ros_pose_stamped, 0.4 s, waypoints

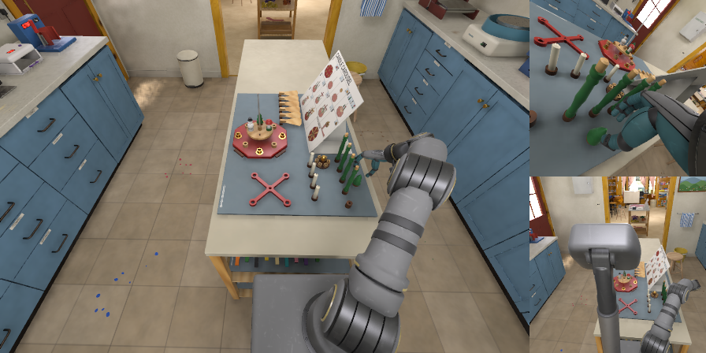R 544 -203 90, -7 8 -99, 78 63 0, 33, tips 13 16 105, 20 62 105, 5 62 105. Base. Head 0 52. Camera 15 158 722, 62 0 -78, 0 -100 0
pose: {position: {x: 0.5437, y: -0.2032, z: 0.0904}, orientation: {x: -0.430, y: -0.901, z: -0.024, w: 0.049}}
gripper: {position: 0.0334}
thumb: {thumb_x: 0.0127, thumb_y: 0.0164, thumb_z: 0.1045}
index: {index_x: 0.0200, index_y: 0.0624, index_z: 0.1053}
middle: {middle_x: 0.0051, middle_y: 0.0625, middle_z: 0.1052}
base: {forward: 0.0000, left: 0.0000, turn_left: 0.000}
head: {pan: 0.002, tilt: 0.901}

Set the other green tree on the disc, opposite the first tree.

pose: {position: {x: 0.5424, y: -0.2024, z: 0.0516}, orientation: {x: -0.430, y: -0.901, z: -0.024, w: 0.049}}
gripper: {position: 0.0239}
thumb: {thumb_x: 0.0127, thumb_y: 0.0224, thumb_z: 0.1045}
index: {index_x: 0.0200, index_y: 0.0562, index_z: 0.1053}
middle: {middle_x: 0.0051, middle_y: 0.0563, middle_z: 0.1052}
head: {pan: 0.000, tilt: 0.900}
